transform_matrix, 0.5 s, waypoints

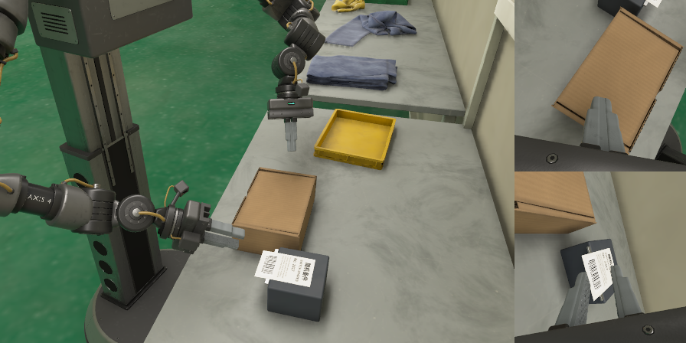R 483 -210 126, 79 50 -37, 39 6 92, 26. L 465 100 180, 30 -44 -85, -83 -56 0, 0. Base. Camera 841 -770 750, -40 72 -57, 88 48 0
right matrix: -0.479 0.392 0.785 0.483 0.866 0.064 0.496 -0.210 0.144 0.918 -0.370 0.126; gripper: 0.026
left matrix: 0.469 -0.832 0.297 0.465 -0.704 -0.555 -0.442 0.100 0.532 -0.002 -0.847 0.180; gripper: 0.000
base: 0.000 0.000 0.000

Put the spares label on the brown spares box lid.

right matrix: -0.513 0.330 0.792 0.493 0.851 0.080 0.519 -0.237 0.108 0.940 -0.322 0.126
left matrix: 0.470 -0.831 0.297 0.465 -0.704 -0.556 -0.442 0.099 0.532 -0.002 -0.847 0.179
